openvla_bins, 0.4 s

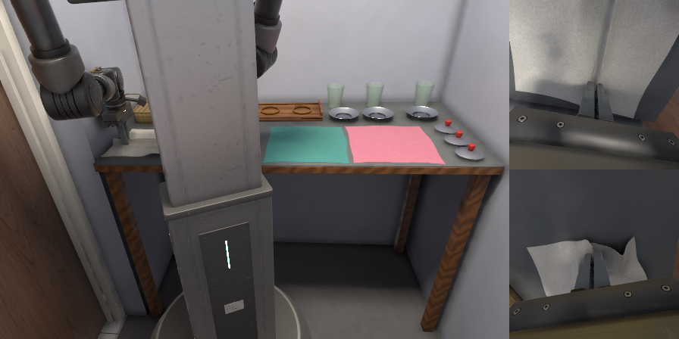R -261 -98 1127, 4 85 53, -11 53 -84, 3. L -435 -98 1150, 5 85 53, -11 53 -84, 2. Base. Camera 511, -5 -85 -52

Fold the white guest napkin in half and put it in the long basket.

131 102 122 141 127 125 0 129 103 121 141 127 125 12 128 128 128
